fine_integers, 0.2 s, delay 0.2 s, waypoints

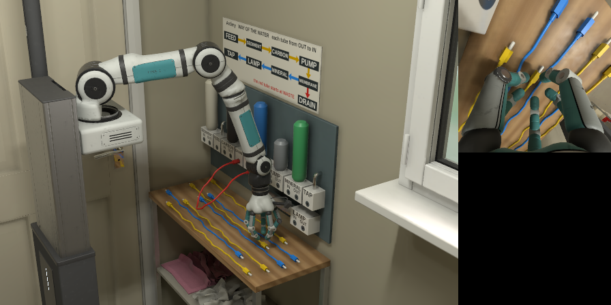R 538 -229 850, -1 -14 -99, -94 34 -4, 40, tips 0 -28 146, 26 -9 147, 16 23 146, -16 23 146, -26 -8 146. Base. Camera -578 -1834 1956, 48 79 -38, 85 -52 -1
53835,-22920,84978,17504,-24961,1640,4010,0,-2824,14626,2613,-861,14675,1627,2277,14647,-1637,2262,14635,-2647,-813,14616,0,0,0

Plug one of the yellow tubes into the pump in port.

54006,-23025,84378,17633,-24848,1721,3925,0,-2757,14601,2544,-870,14629,1625,2287,14643,-1646,2268,14632,-2656,-812,14623,82,11,2
